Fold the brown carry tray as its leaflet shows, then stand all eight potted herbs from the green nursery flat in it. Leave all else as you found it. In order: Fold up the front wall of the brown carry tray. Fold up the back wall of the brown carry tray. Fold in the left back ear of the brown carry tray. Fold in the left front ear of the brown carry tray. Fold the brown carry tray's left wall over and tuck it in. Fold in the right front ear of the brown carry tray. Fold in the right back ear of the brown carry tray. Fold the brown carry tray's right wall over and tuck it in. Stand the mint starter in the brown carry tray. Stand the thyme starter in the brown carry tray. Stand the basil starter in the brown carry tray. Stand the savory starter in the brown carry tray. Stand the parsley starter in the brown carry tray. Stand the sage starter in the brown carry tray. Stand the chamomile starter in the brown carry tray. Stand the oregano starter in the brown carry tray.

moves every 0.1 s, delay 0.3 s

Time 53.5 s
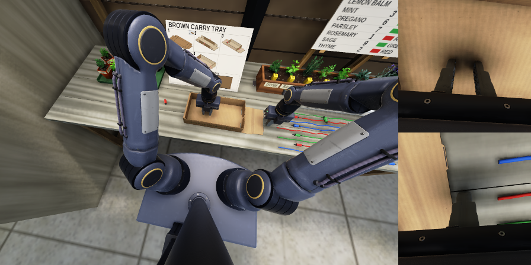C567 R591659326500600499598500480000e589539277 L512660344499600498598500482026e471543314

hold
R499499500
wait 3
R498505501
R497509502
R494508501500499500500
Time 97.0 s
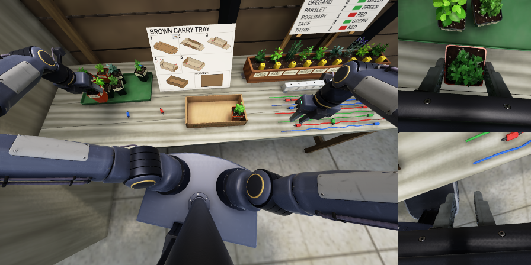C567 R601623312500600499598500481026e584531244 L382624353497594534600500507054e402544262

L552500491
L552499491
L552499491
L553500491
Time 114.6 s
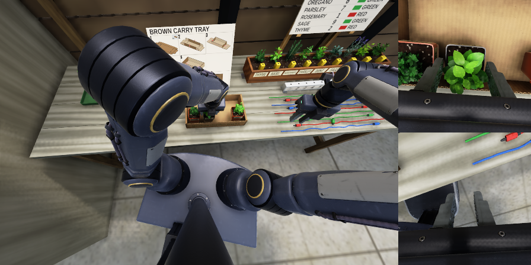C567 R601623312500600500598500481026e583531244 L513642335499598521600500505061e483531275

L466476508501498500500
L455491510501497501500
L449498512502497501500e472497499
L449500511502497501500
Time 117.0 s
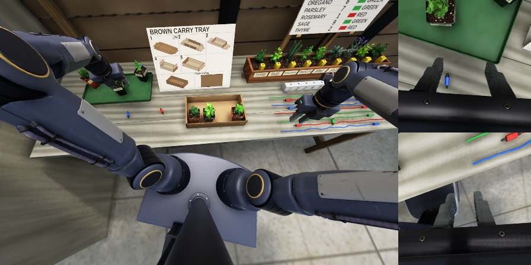C567 R601623312500600500598500481026e583531244 L405624363490594531595500530061e437529282

L500499499500500501500
hold
hold
hold
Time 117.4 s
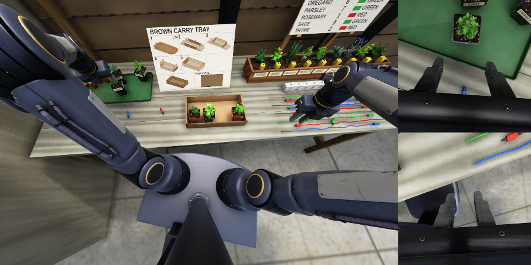C567 R601623312500600500598500481026e584531244 L392624366490594532595499532061e437531289

hold
L500499498
L501499498
hold
hold
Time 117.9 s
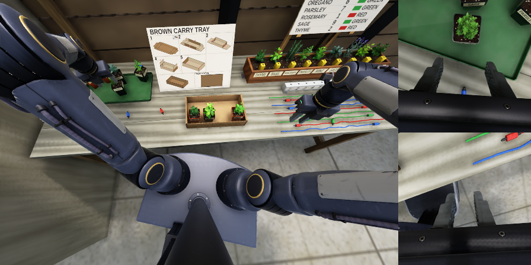C567 R601623312500600500598500481026e583531244 L392624366489594532595500532061e437531290

L499501501500500500511
L495510513500499500500
L491521526
L490529530
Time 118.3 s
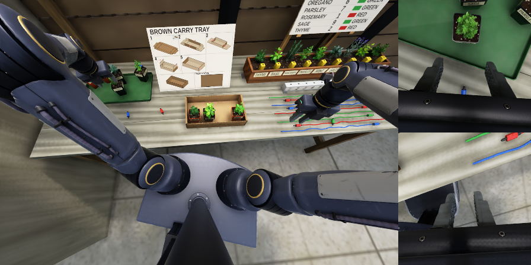C567 R601623312500600500598500481026e583531244 L393625366489594532595500533061e437531290

L491529525
L493527518
L496524512
L497519507
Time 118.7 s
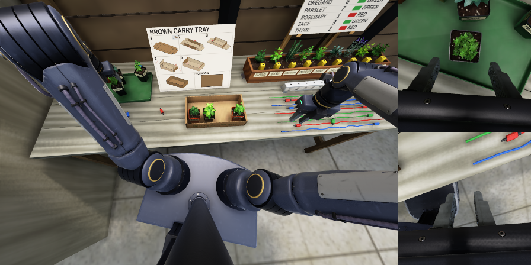C567 R601623312500600500598500481026e583531244 L389635377489594532594500533072e437539306

L498514504
L499507502
hold
hold
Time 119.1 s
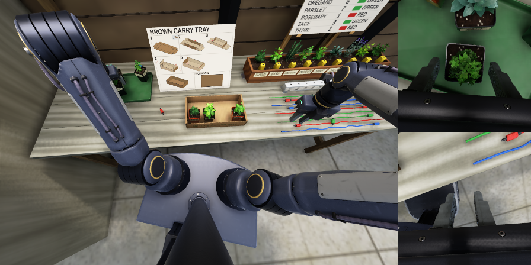C567 R601623312500600500598500481026e583531244 L387644381489594532594500533072e435544313

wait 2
L500499499500499500460
L500499499500499500460
L500499499500500500460
L500499499500501500460
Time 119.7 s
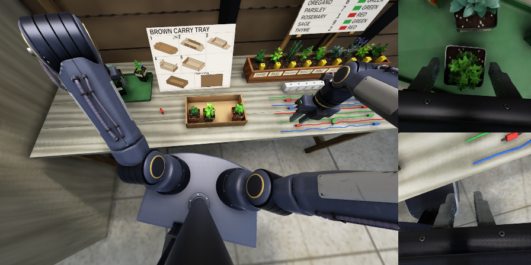C567 R601623312500600500598500481026e583531244 L387645381488594532594500534072e435544314

L500499499500500500490
L500499499501500500490
L501499499501500500490
hold
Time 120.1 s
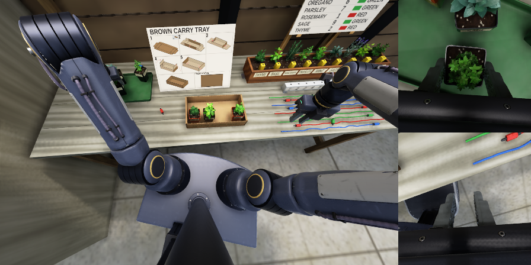C567 R601623312500600500598500481026e583531244 L387645381488594532594500534054e435544314

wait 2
L500498499
L500493499
L500483499
L500467499e509491490
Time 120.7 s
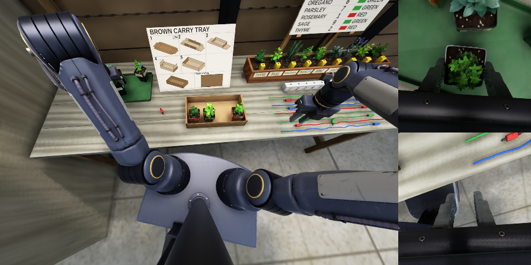C567 R601623312500600500598500481026e583531244 L388645381488594533594500534054e435544313

L500453499500500500500
L501446499
L504448499
L517456496500501500500
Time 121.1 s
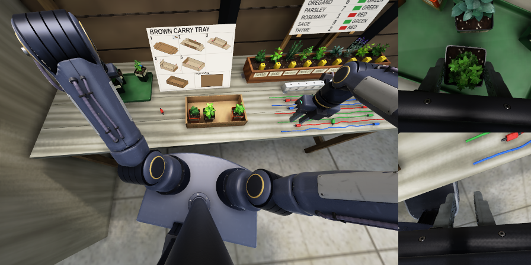C567 R601623312500600499598500481026e584531244 L388638381488594533594500534054e437541310

L532468492500502500500
L544482489500502500500
L550493488500503500500
L551499488500503500500
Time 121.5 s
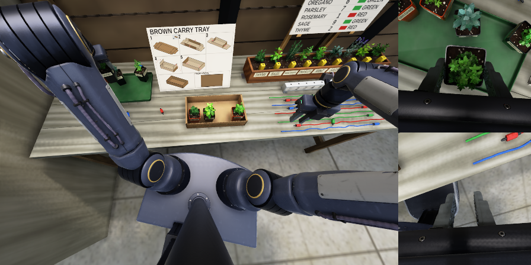C567 R601623312500600499598500481026e584531244 L390617381489594532594500533054e440535301

L553500488500503500500e508492476
L552500488500503500500e508493480
L552499487499503499500e507495481
L552499487499503499500
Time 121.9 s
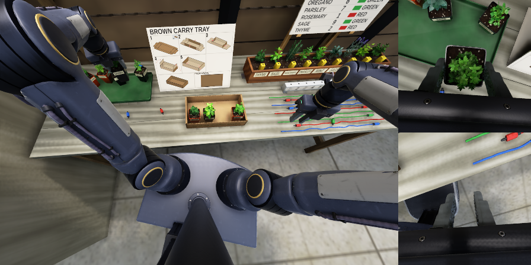C567 R601623312500600499598500481026e583531244 L410613376490594533596500529054e443530288

L551500488500503500500
L553500488500503500500
L551499487500503500500
L551499487500503500500
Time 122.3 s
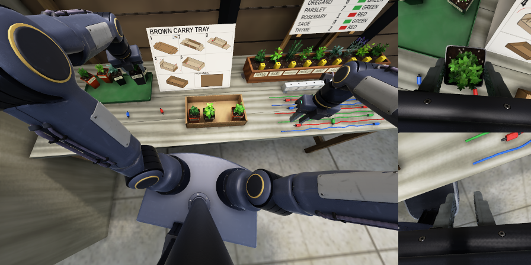C567 R601623312500600499598500481026e583531244 L435613370491594533597500525054e447527278

L552499487500503499500
L552500488500503499500
L552500488500504500500e526499494
L550500488500503500500e528500494
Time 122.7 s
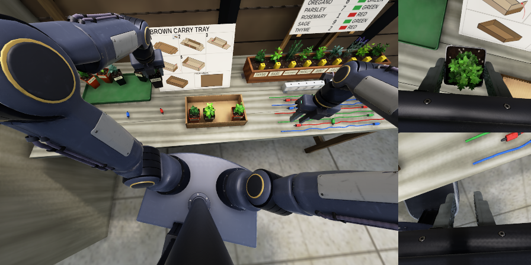C567 R601623312500600499598500481026e583531244 L454613366492594534598501521054e451526275

L551499487500503499500
L551499487500503499500
L550499487500503500500
L549500485500503500500
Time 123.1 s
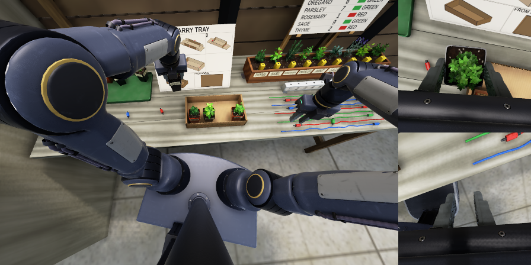C567 R601623312500600500598500481026e583531244 L476613361493594534599501517054e461526272

L549500481500503499500
L547500478500503499500
L546500474500504500500
L544500472500503500500
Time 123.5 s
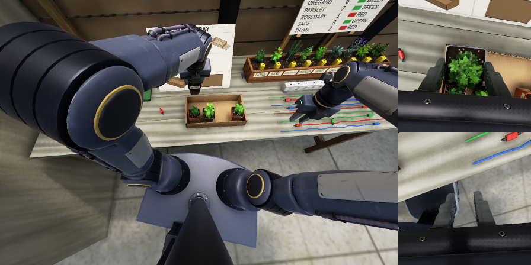C567 R601623312500600500598500481026e583531244 L498613355495594534599501513054e472527269

L541503470500503500500e520507483
L536513473500503499500
L530524477
L516528487500501500500
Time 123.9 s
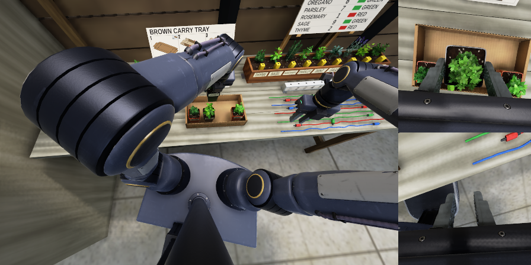C567 R601623312500600500598500481026e583531244 L518614345497594534600501509054e480529264

L506526494
L500515498
hold
hold
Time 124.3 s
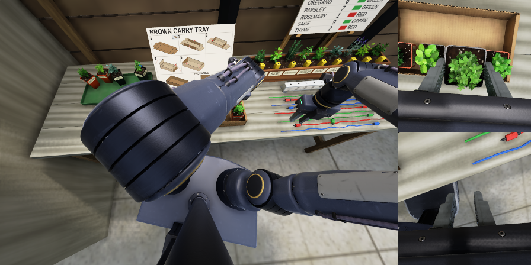C567 R601623312500600500598500481026e583531244 L531622336498594534600501506054e489533260

hold
hold
hold
L498499500
hold
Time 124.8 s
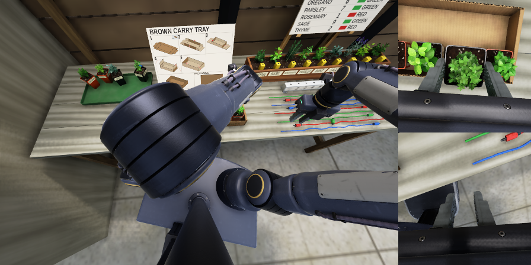C567 R601623312500600500598500481026e583531244 L531626335498594534600500505054e491534260

L498499500
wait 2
L498516499
L498533499
L499539500
L499533500
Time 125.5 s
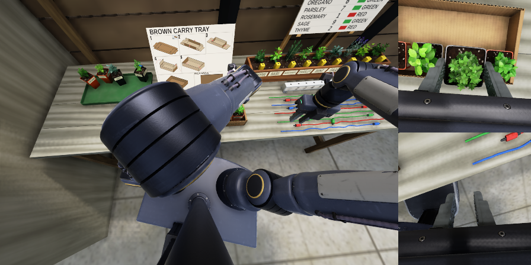C567 R601623312500600500598500481026e583531244 L531627336498594534600500505054e491534260

L498524499
L499514498
L499505499
L499501499
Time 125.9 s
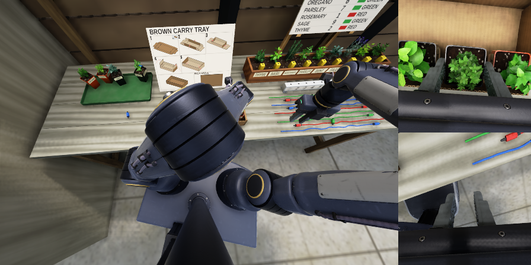C567 R601623312500600500598500481026e583531244 L531643336497594534600501506054e499538264

hold
hold
L499500499500500500510
L499500499500500500507
hold
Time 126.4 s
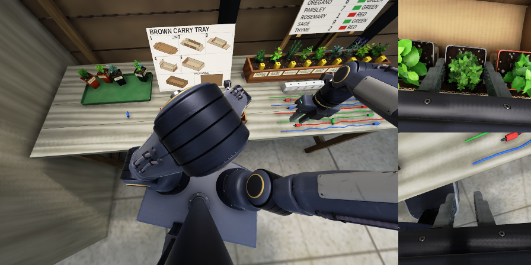C567 R601623312500600500598500481026e583531244 L531645336498594534600500505054e501539265

hold
hold
hold
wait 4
L499496499
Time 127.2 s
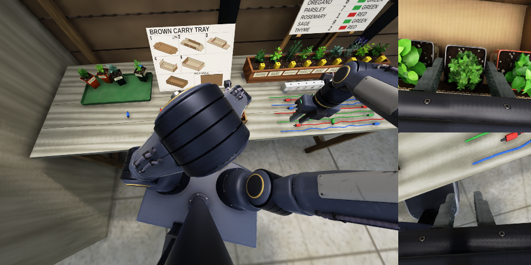C567 R601623312500600500598500481026e583531244 L531645336498594534600500505061e501539265

L499491499
L499480500
L499466500
L494458502
L486455505500501500500e472486493
L473465511500502500500e469486499
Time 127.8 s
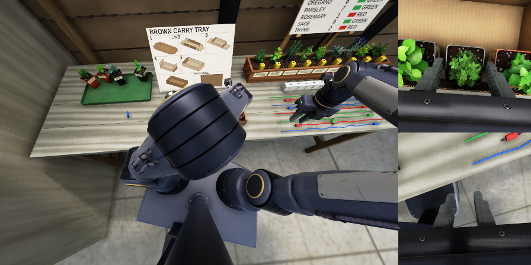C567 R601623312500600500598500481026e583531244 L531641336498594534600500505061e498538264

L461483517500503500500e470488508
L451495522500504500500e469489515
L449500522500504500500
L450500521500504500500
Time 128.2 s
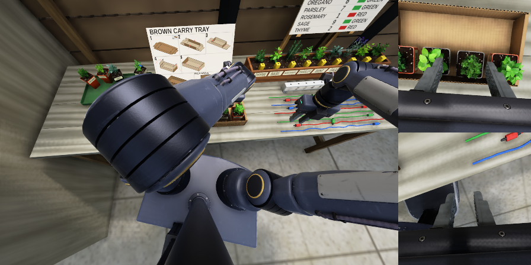C567 R601623312500600500598500481026e583531244 L525624338499594534600500504061e487532262

L449500522500504500500
L450500522501504500500
L449500522501504500500
L449500521500504501500
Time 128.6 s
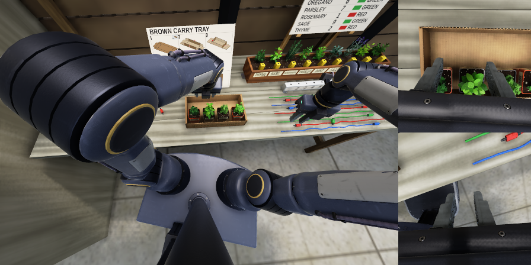C567 R601623312500600500598500481026e583531244 L505623348501594534600500498061e473527269

L450500521500503501500
L451499521500503500500
L451499521501504500500
L450500522501504500500
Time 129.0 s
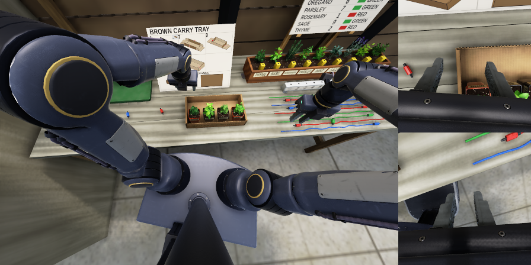C567 R601623312500600500598500481026e583531244 L484624358503594534600500491061e459526276

L450500522500504500500
L450500522500504500500
L451499522501504500500
L450499522501504501500
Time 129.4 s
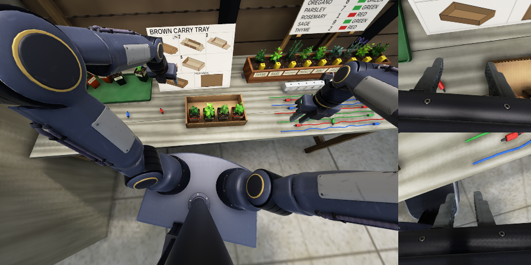C567 R601623312500600500598500481026e583531244 L460624369505594534599500485061e447528283

L450500522500504501500e495508524
L449500521500504500500e495510527
L450500521500504500500
L451500521501504500500
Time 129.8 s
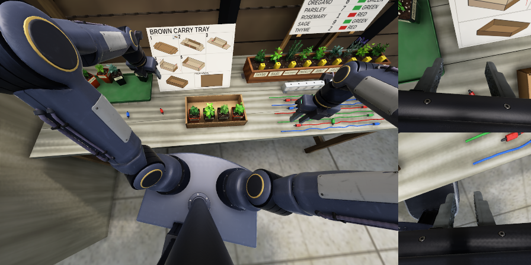C567 R601623312500600500598500481026e583531244 L442624377507594534598500480061e443530289

L450500522501504500500
L461500517
L481499508500501500500
hold
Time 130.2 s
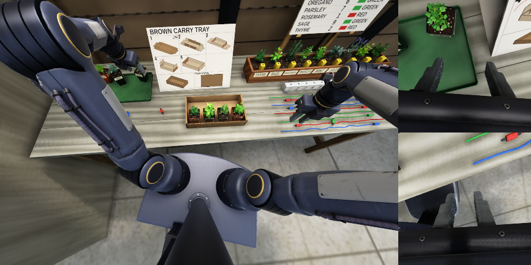C567 R601623312500600500598500481026e583531244 L421624387509594533597500474061e440535301

hold
hold
hold
hold
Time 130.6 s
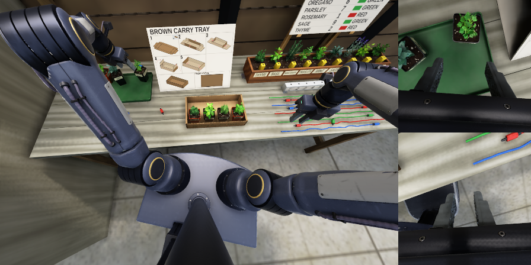C567 R601623312500600500598500481026e583531244 L411624391510594532596499472061e437539307

hold
L501500499
hold
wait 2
L504510513500499500511
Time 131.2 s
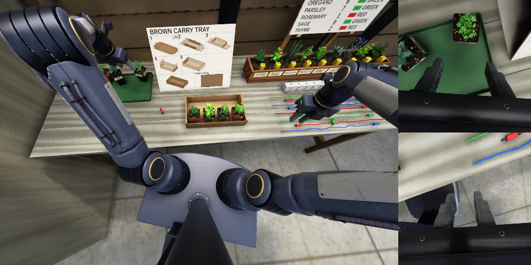C567 R601623312500600500598500481026e583531244 L411624391510594533596500472061e437539307

L508522527500498500500
L509530531
L508529526501499501500
L505526518501499500500
L504523512
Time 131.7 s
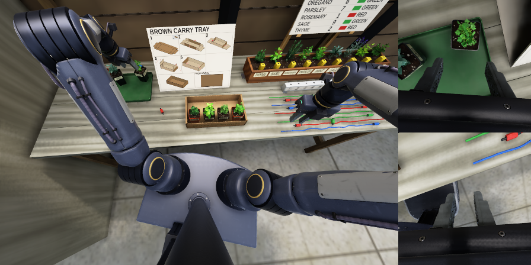C567 R601623312500600500598500481026e583531244 L413629397510594532596499473061e438543313

L502519507
L501513505
L501507502
hold
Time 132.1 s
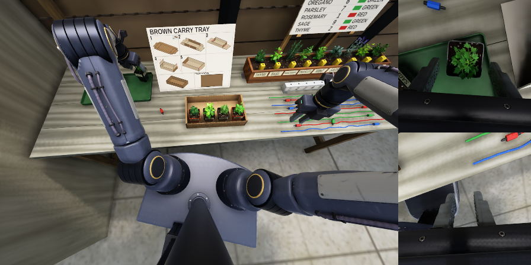C567 R601623312500600500598500481026e583531244 L415641406509594533597499474072e439551322

hold
hold
L500499499500500500460
L499499499500500500460
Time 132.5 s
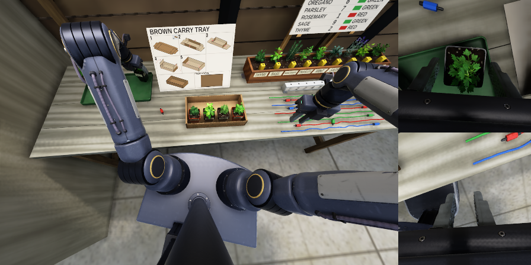C567 R601623312500600500598500481026e583531244 L416645407509594533597500474072e439553325

L499499499500500500460
L500499499500500500460
L500499499500500500460
L500499499500500500490
L500499499500500500490
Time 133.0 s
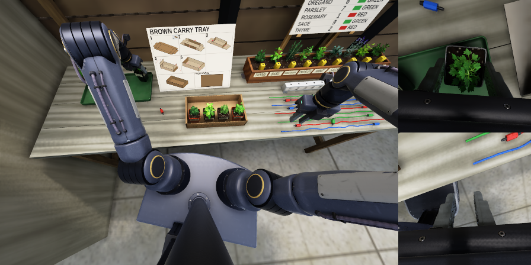C567 R601623312500600500598500481026e583531244 L416645407509594533597500474055e439553325

L500499499500500500490
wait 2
L500495499
L500489499
L501475498
L502459497e507486488
L506456489500499500500
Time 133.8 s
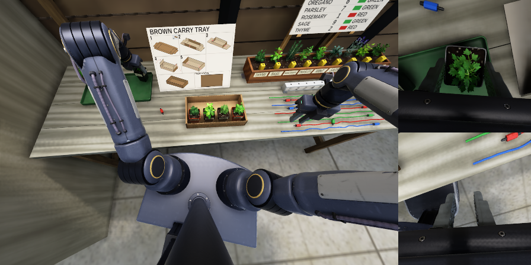C567 R601623312500600499598500481026e583531244 L416644407509594533597500474054e439553324

L514465475500498500500
L521480462500497500500
L525491455500497500500
L528498455500497500500
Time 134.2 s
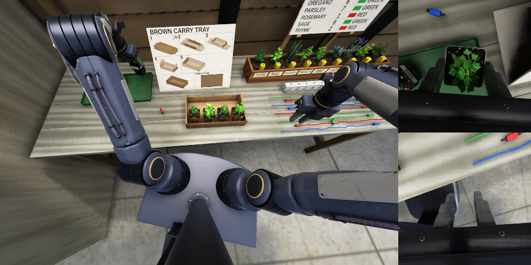C567 R601623312500600499598500481026e583531244 L417629404509594533597500475054e441547319

L532500457500497500500
L537500462499497500500
L542500468499497500500
L546500476500497500500e513492478
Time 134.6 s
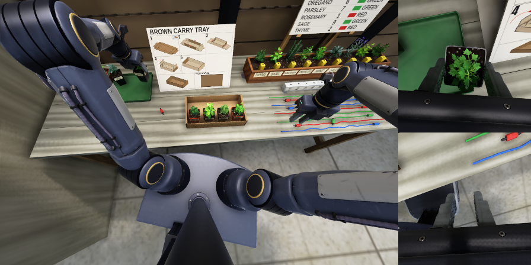C567 R601623312500600499598500481026e583531244 L428626386507594534598500480054e443535302

L550500482500497500500
L552500486500497500500
L552500488500497500500
L552499490500497500500
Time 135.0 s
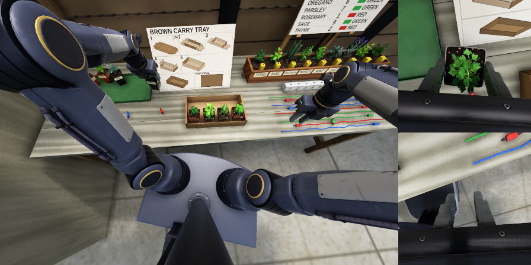C567 R601623312500600499598500481026e583531244 L449626373505594534599500485054e448529287

L551499490500497500500
L552499490500497499500
L552499490500497499500e536503494
L552500490500497500500
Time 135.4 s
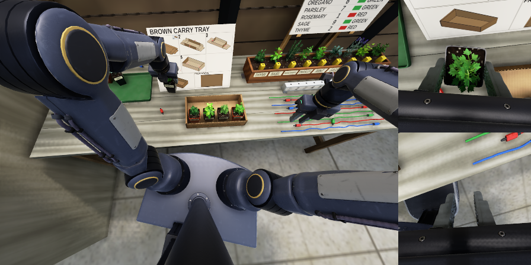C567 R601623312500600499598500481026e583531244 L468626369503594534599501489054e456528285

L552500490500497500500
L552500490
L550499491500498499500
L552499490500497499500
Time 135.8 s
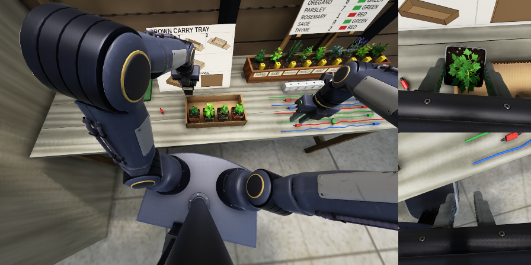C567 R601623312500600500598500481026e583531244 L491626365501594534600501494054e471529281

L552499490500497500500
L550500490500497500500
L551500490500497500500
L550499490500497499500
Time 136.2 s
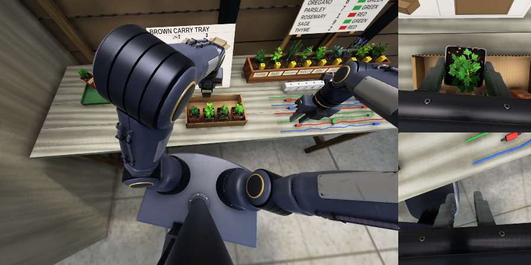C567 R601623312500600500598500481026e583531244 L513626361500594534600500498054e485532278

L550499491500497499500e531519493
L544499492500498500500
L534500493500498500500
L522499495
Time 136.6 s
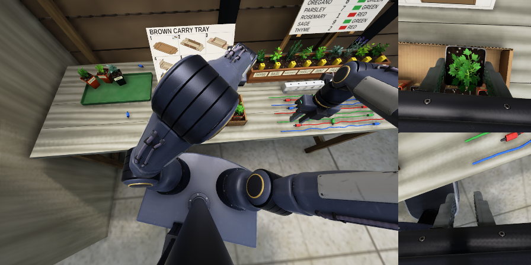C567 R601623312500600500598500481026e583531244 L535626357499594534600500503054e499539275

L509499497
hold
hold
hold
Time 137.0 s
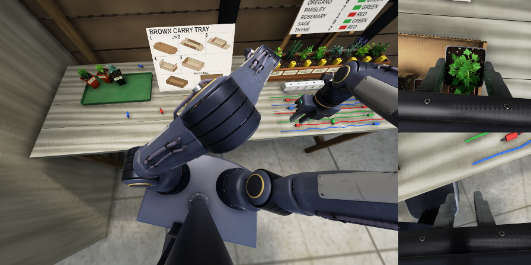C567 R601623312500600500598500481026e583531244 L548626355498594534600500505054e508545273

hold
L498499500
L497499500
hold
L498498500
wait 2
